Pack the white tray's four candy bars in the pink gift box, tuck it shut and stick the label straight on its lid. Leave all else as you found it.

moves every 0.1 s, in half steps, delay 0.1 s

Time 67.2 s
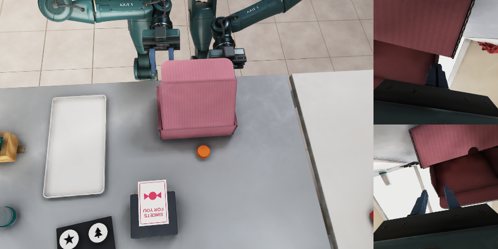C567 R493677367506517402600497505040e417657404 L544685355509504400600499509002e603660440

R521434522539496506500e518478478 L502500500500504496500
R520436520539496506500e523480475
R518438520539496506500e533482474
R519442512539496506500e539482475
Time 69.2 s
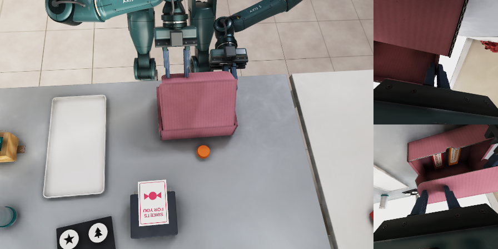C567 R503672358507570429600500510041e427654399 L544684355506504400600497506016e605659440

R500486500492500499500e497490494 L504504534
L513504561
R500496500 L527502573
L550500549508498501500
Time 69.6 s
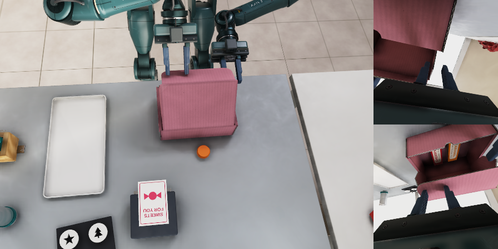C567 R503670358507567427600500510040e426652398 L547685366506504400600497506030e609658447

L563494509518498502500e551448520
L557488471529498503500
L537486453535500504500
L524484447539500504500
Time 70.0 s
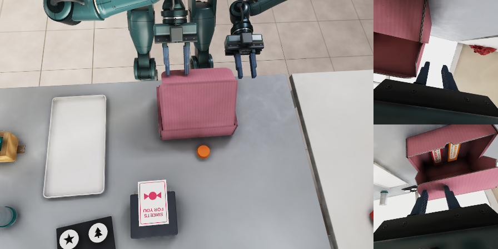C567 R503669358507568427600500510040e426652398 L557683364507519402600498507030e616650449

L520484449539500504500
L520484449539498504500
L518484450539498504500
L513488452539500504500e499458454
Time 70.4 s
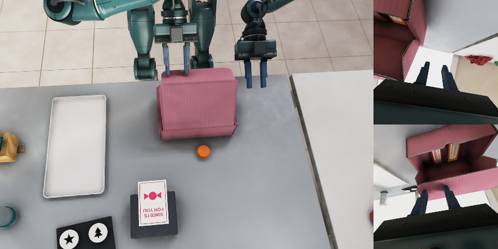C567 R503670358507568427600500510040e426652398 L561680354507544411600499507030e619641444

L509490453541500503500
L499492454541500503500
L489496459539498506500
L481500460539498506500
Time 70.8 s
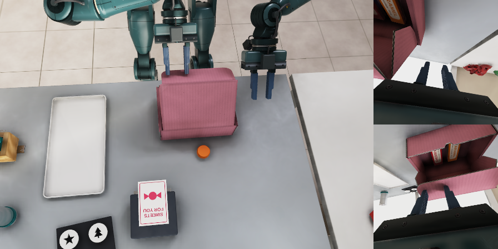C567 R503670358507568427600500510040e426653398 L562677343506570429600499508030e616633430

L471504459539500504500
L457508463539500504500
L448512466539498504500
L436514467539498504500
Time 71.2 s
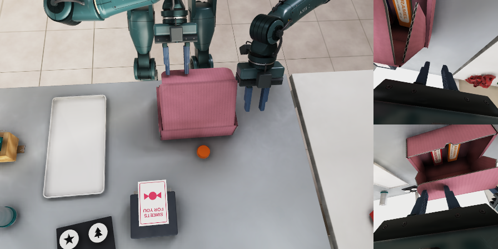C567 R503670358507568427600500510040e426653398 L556678335505585448600500508030e608631419

L426518468537500504500e405488428
L416522468537500504500
L416524470537498504500
L421526477534498502500
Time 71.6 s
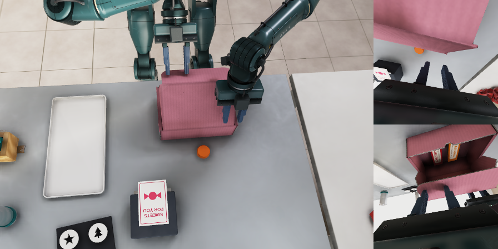C567 R503669358507568427600500510040e426652398 L540682328502596473600500509030e588629404

L431524482529498503500
L445524490522500501500
L471524507512500501500
L490520517
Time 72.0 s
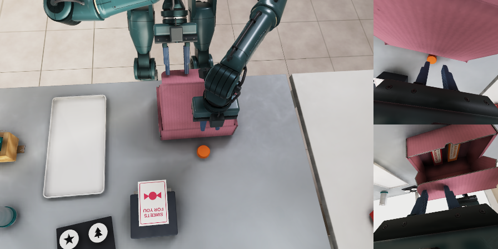C567 R503670358508568427600500510040e426652398 L526687325501600492600500509030e562627396

L501512512500498500500
hold
hold
hold
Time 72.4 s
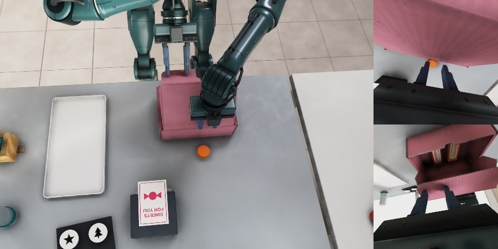C567 R503670358507568427600500510040e426652398 L526689328501600493599500510030e562629397

hold
L500502500
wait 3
R500506496494500501500 L501506506500500500540
R500512496488500499500 L499510512500500500540
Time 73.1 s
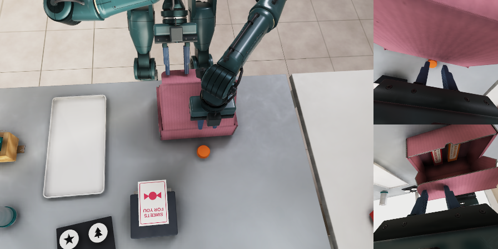C567 R503670358507567427600500510040e426653398 L526689328501600493599500510031e562629397

R500518496482500498500 L501510510500500500540
R500520496475500497500 L500506504500500500536
R500522496470500498500 L500504502
R500522498466500498500
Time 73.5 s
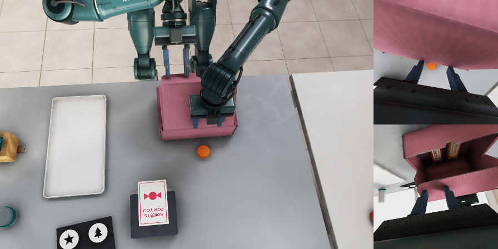C567 R503673357509555417599500510040e424655401 L526691329501600492599500510067e564631398

R500520498465502496500 L500504502
R500520498463502496500e496516515 L500504502
R500520498466500498500e497512512 L500504504
R500520498470500498500e499512510 L500506504
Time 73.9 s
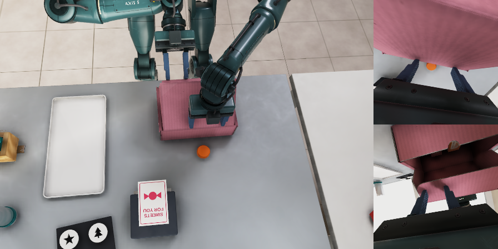C567 R503676357509533406600500509040e423659404 L526691330501600492599500510080e564631398

R500520498480500498500
R500520498490500499500 L500506504
R500512496
hold
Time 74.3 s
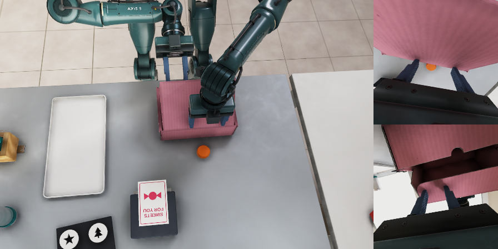C567 R503680357510521403600500510040e423660405 L526692330501600492599500510080e565631398

hold
R500510500 L498506502
R498516504 L498508504
R499522508 L498508504
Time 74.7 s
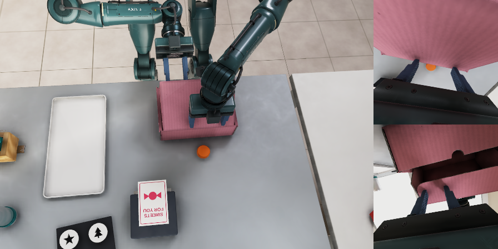C567 R503681358510520403600500510040e423661406 L526692330501600492599500510080e565631398

R499524506 L499510506
R498524504
R498524504 L499510506
R498524502
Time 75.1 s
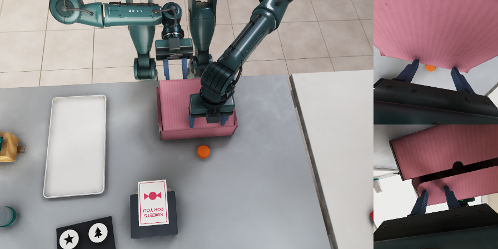C567 R503685359510520403600500510040e423663408 L526692331501600492599500510080e565632398

R500524502 L499510506
R500522502 L498510504
R498518502 L498510504
R500510502e502498498
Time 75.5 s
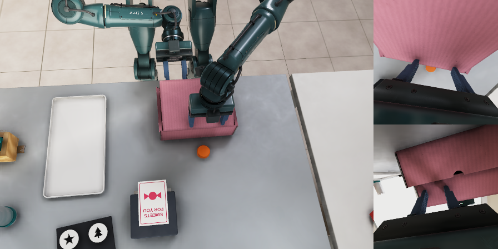C567 R503690361510520403600500510040e424665409 L526693331501600492599500510080e566632398

R500504498 L498508504
hold
hold
R499496510500500502493
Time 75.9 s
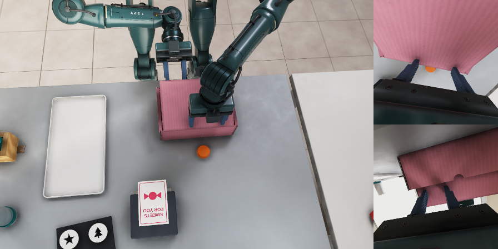C567 R503691361510520403600500510040e424664409 L526693331501600492599500510080e566632398

R497490525502500504500
R497474523508496513495
R501458512513490525500
R502450498516486532500e492464465
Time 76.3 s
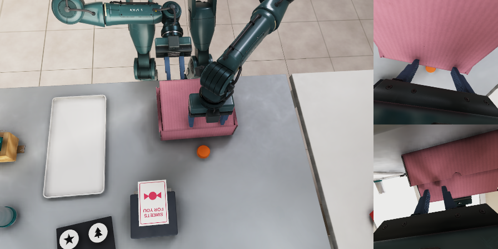C567 R502688365510523403599503511030e423664409 L526693331501600492599500510080e566632398

R503450492518486534500e497458460
R503450488518486534500e502458462
R502454486518486534500e504458465
R503464475518488532500e506458467
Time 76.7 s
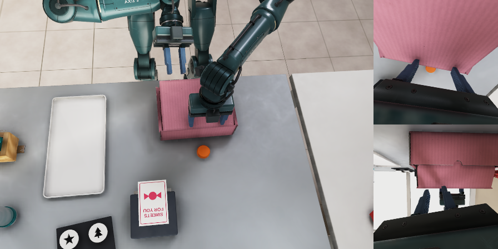C567 R503677364512539409593527524030e422654400 L526693331501600492599500510080e566632398

R504480463518488532500
R504500451518488532500
R504520449516488530500
R503542473510492519500
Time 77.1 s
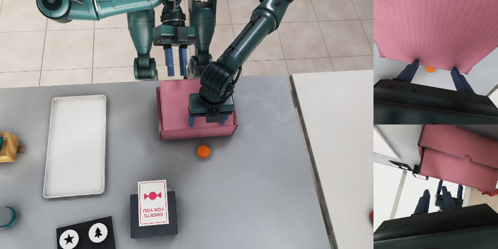C567 R504674356509553415582544536030e424647395 L526693331501600492599500510080e566632398

R500560504 L500506502
R498566518e500524514 L500492502
R497564512500500500500 L500472500500502500500
R499550506 L506456499500512500500
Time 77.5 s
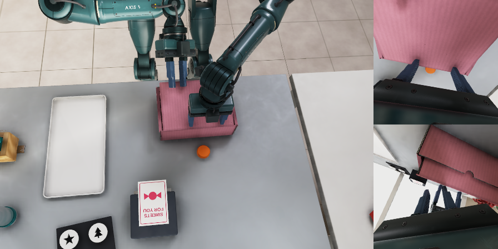C567 R504685356508555417579547540030e424651397 L526692332501600493600500510080e566632398

R498536504 L512456503500524500500
R498518502 L515470504502534500500e524480501
R498506502 L517486506502538498500e520486500
R499488506 L517496506502538498500e518492502
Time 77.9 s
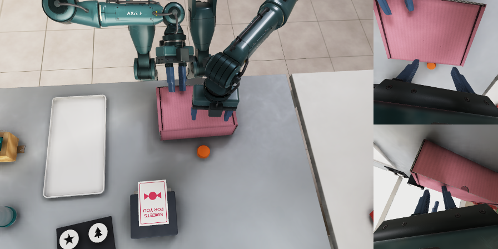C567 R504691356508555417579548540030e424653398 L528685332500600493600500495080e570629398

R497472506500500502500 L517498506500538498500
R494454487499494508500 L517498506500538498500
R488450463500490516500 L517498506502538498500
R482464434499484522500e483448474 L517498506502538498500
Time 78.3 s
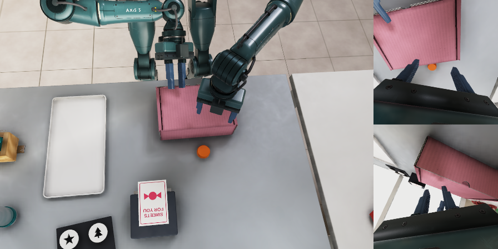C567 R503686356508556417577549541030e423651397 L531684334500600493595498468080e574628399

R480484412499480528500e483446476 L517498506500538498500
R477498402498480530500e486452480 L519498506500538498500
R477502406498480530500e492458483 L519496506502538500500
R477506410498478530500 L517496506502536500500
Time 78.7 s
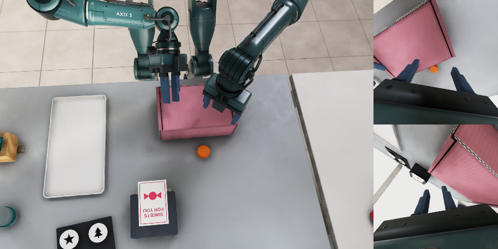C567 R499681339508556418560563549030e420640392 L535684335500600494582497443080e578627400

R478506412499478530500 L517496506502538498500
R478512414499478530500 L517498506500538498500
R480512416498480530500 L517498506500538498500
R480516418498480530500e524474485 L517498506502538498500
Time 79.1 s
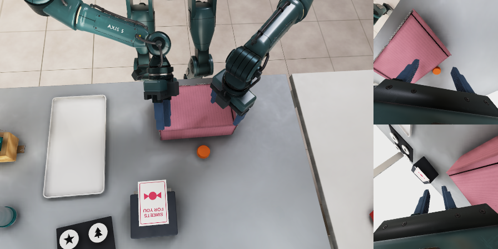C567 R494683321508557418537575555030e420634389 L538683336500600495563496423080e581626401

R483518419498478530500 L519498506502538498500
R481518420498478530500 L519498506502538498500
R481518426499480528500 L517498506500538498500
R485512441499484522500 L517496506500538498500
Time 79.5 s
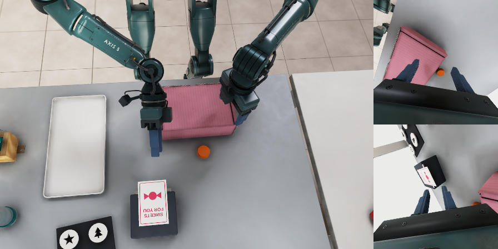C567 R490686303507557418510581557030e426629387 L542683338500600496539496408080e584626402

R491508459500488516500 L517498506500536500500
R495504478499494508500 L513498505502530500500
L510498503502522500500
R500502502500500500500 L506498501500512498500
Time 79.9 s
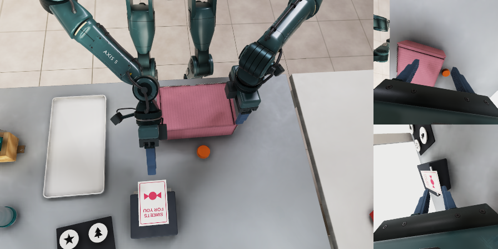C567 R488688294507557418495582557030e432629386 L546682339500600497513497401080e587625403

L502500502
L500502500500500500500
hold
hold
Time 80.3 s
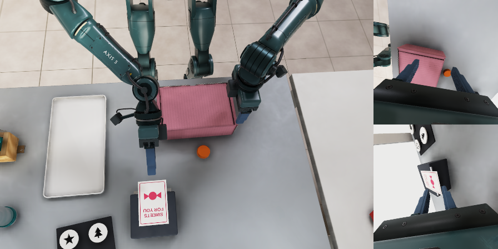C567 R488688294507557418495582557030e432629386 L546682339500600497510497401080e588625403

hold
hold
R501510488 L500500500500500500493
R501522474
R500532462500498500500 L500500500
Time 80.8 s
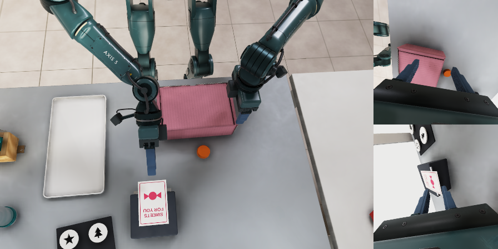C567 R488689293507557418495582557030e433629386 L546682339500600497510497401080e588625403

R499532460
R499510472
R501486488 L500500500500500500493
R500482498
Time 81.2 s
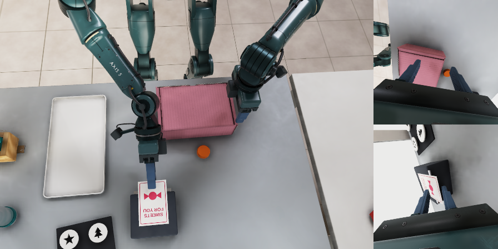C567 R488693286508557418495582557030e441632386 L546682339500600497510497401069e588625403

L500500500500500500493
L500500500
L500500500500500500493
hold
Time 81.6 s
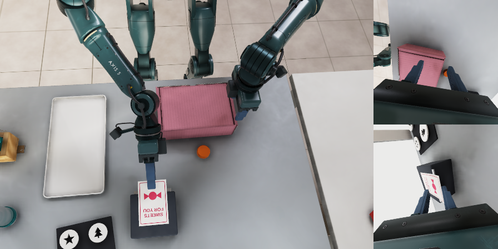C567 R488692286508557418495582557030e441632386 L546682339500600497510497401055e588625403

L500500500500500500493
hold
R500500500500500500470 L500500500500500500463
hold
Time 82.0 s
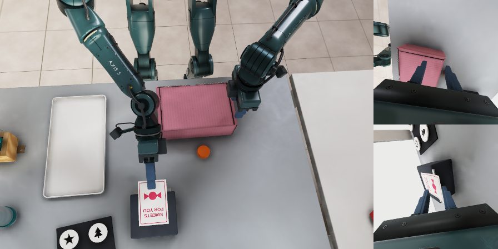C567 R488692286508557418495582557030e441632386 L546682339500600497510497401041e588625403

hold
hold
hold
hold
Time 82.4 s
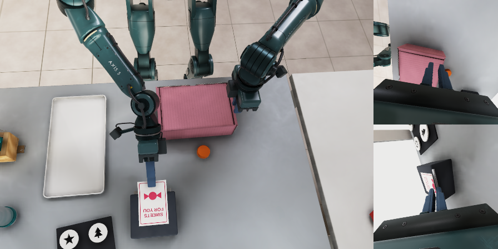C567 R488691285508557418495582557001e441632386 L546682339500600497510497401006e588625403

R500500504
R499488510 L500500504
R498474518 L501500506500498500500
R497460525e459468493
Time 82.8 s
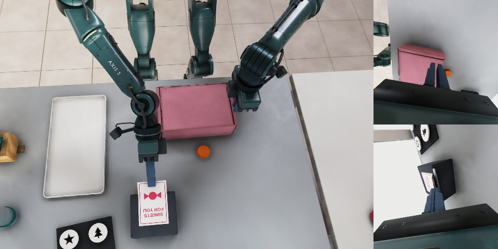C567 R488691286508557418495582557000e440631386 L546682339500600497510497401006e588625403

R497452525 Le502494500
R497448529
R500442536
R510442549498500500500
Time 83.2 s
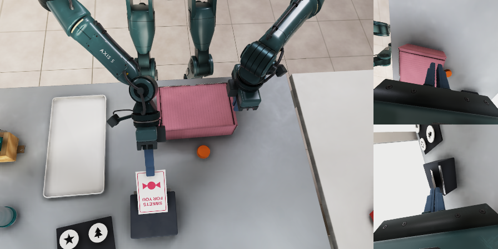C567 R487681291508557418495582557000e431624385 L546682340500600497511497401006e588625403

R526448565492500499500
R541466580488500499500
R552482587484500500500e498506502
R561492592484500498500e518512498
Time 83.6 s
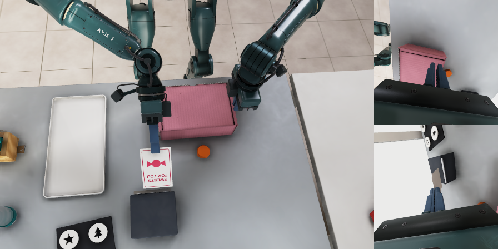C567 R493670307508552415495585552000e424621385 L546682340500600497511497401006e588624403

R559500592484500498500
R555506594486500500500
R553510596488500499500
R550518599490500499500 L500500500
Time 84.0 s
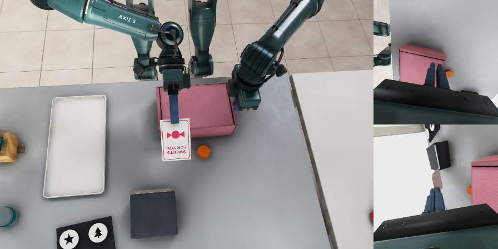C567 R504670324509543410496590543000e428624385 L546682340500600497511497401006e588625403

R548522597490500499500e547534505
R543524594492500499500e551532506
R538522584494500499500e549532508
R527518561496500500500
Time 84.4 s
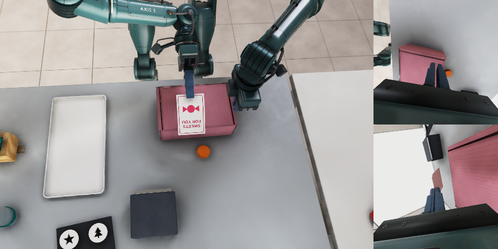C567 R514674344509536407497593536000e437631386 L546682340500600497511497401006e588624403

R516510536496500500500
R508504515
R502502504
hold
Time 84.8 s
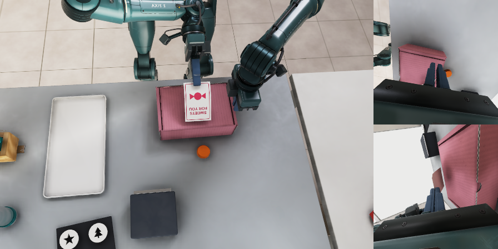C567 R518677354509534406497594534000e443636387 L546682340500600497511497401006e588625403

hold
R500514502 L486502500
R498528504 L470506498
R497534508 L451510496
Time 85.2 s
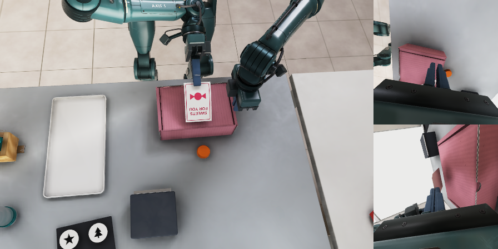C567 R518679354509534406497594534000e443637388 L544682340500600497511497401006e586625403

R497532510 L441512495
R499532512 L435512495
R499530512 L435514495
R499528510 L437514495
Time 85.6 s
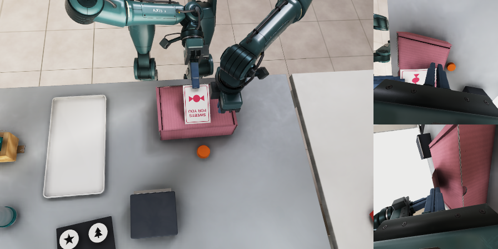C567 R517685356509534406497594534000e444640389 L534684339500600497511497401006e579626400

R499524508e504508504 L439516495
R498514504 L453526495
L470538498
L488538499
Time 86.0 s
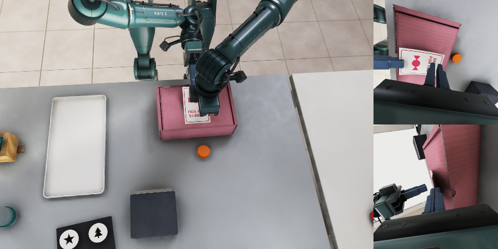C567 R517690357509534406497594534000e445643390 L521689338500600497511497401006e567629398

L496534500
L500524500
L500518500
hold
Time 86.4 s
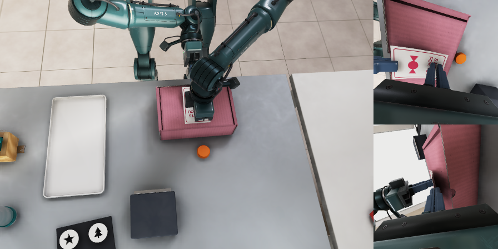C567 R517690357509534406497594534000e445643390 L520695338500600497510497401006e565631398

hold
R500502500
hold
hold
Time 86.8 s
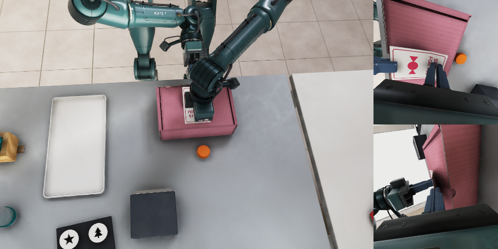C567 R517690357509534406497594534000e445643390 L520695338500600497510497401006e565631398

hold
R500500500500500500512
hold
hold
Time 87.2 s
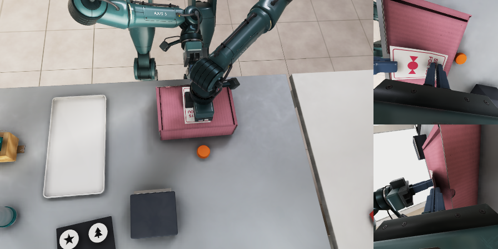C567 R517690357509534406497594534004e445643391 L520695338500600497510497401006e565631398

R500500500
R499496508
R498490520
R492482537502500500500
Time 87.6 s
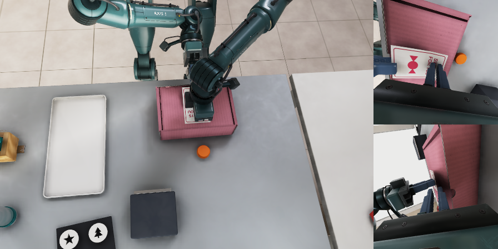C567 R517689358509534406497594534012e445643391 L520695338500600497510497401006e565631398

R484474550
R458472541508500501500 L500502502
R427474511514500502500e426468486 L499488510e514490498
R401474483518500502500e394448486 L497482527
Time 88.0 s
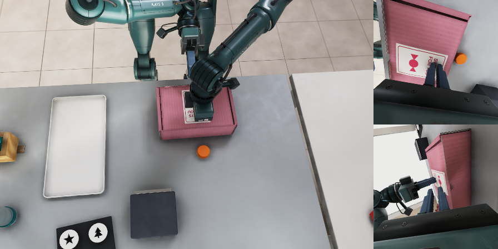C567 R513685367510536407496593536012e441643390 L520695338500600497510497401005e565632398

R396476474520500502500e383444498 L495488547
R394478470522500501500e376442510 L496506549
R396478470522502501500e380444524 L498522530
R396478470521502504500e383440534 L499524512
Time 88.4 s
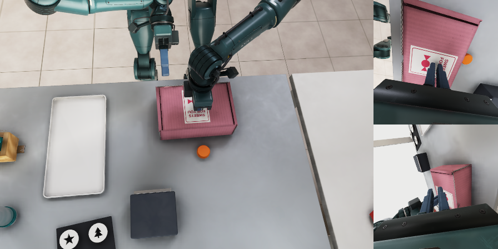C567 R492680362509549414495587549012e418631389 L519694345500600496510496401006e572631399

R400480471521500504500e392440545 L500514502
R415484478518500502500e411450547 L500502504
R440488483512500501500e438464537 L499488512
R465492490508500501500e467482524 L499482526
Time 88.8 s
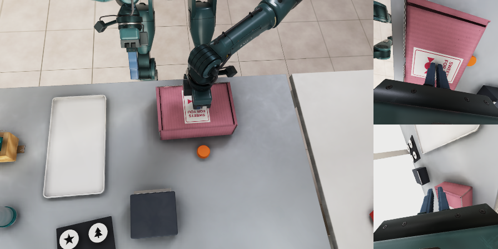C567 R472675356508562422494579561012e395620398 L519696347500600496510496401006e573632400

R485496496e487492510 L497486545
L496506549
L498522530
L499524510
